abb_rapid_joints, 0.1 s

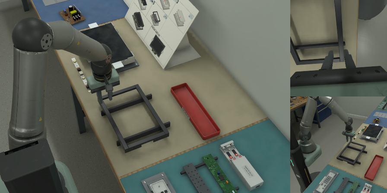R joints 43 19 -12 123 6 39 -58, 290 -329 86, 1 0 -100, 0 100 0, 28. Torso joints 426. Base. Camera -701 -29 1220, 61 -29 -74, -43 -90 0
MoveAbsJ [42.7,18.7,-11.7,122.5,6.2,39.0,-58.5], vmax, fine, tool0;
g_MoveTo 28.2;
Set_torso [425.9];
Set_base [0.0,0.0,0.0];

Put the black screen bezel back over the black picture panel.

MoveAbsJ [46.8,15.2,-13.1,128.1,5.7,37.2,-63.9], vmax, fine, tool0;
Set_base [0.1,0.0,0.0];
